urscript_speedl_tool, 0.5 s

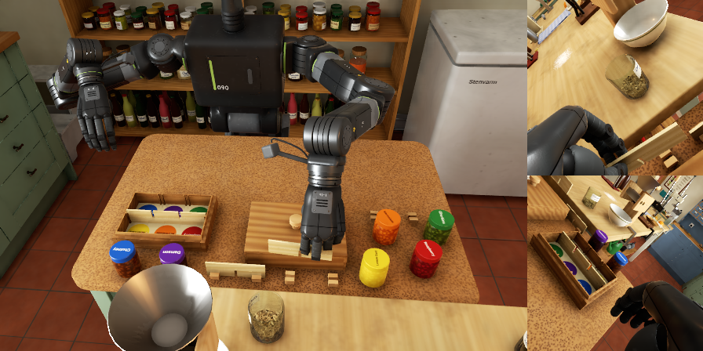R -409 593 837, 4 99 -13, 28 -14 -95, 60, tips 14 9 124, 21 84 125, 4 84 125, -13 85 122, -28 87 109. L 72 621 495, 1 100 7, 15 -7 99, 0, tips 15 -40 123, 24 -52 125, 5 -54 124, -10 -42 57, -22 -41 51. Base. Camera 1590, -2 66 75, 100 3 0

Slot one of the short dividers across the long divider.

speedl(in_tool([-0.001, 0.000, 0.000, 0.00, 0.00, 0.00]), a=5) # right
rq_move(95) # right
set_thumb([0.000, 0.000, 0.000]) # right
set_index([0.000, 0.000, 0.000]) # right
set_middle([0.000, 0.000, 0.000]) # right
set_ring([0.000, 0.000, 0.000]) # right
set_little([0.000, 0.000, 0.000]) # right
speedl(in_tool([0.119, 0.018, -0.022, -0.01, -0.03, 0.47]), a=5) # left
rq_move(255) # left
set_thumb([0.000, 0.000, 0.000]) # left
set_index([0.000, 0.000, 0.000]) # left
set_middle([0.000, 0.000, 0.000]) # left
set_ring([0.000, 0.000, 0.000]) # left
set_little([0.000, 0.000, 0.000]) # left
set_base([0.000, 0.000, 0.000])
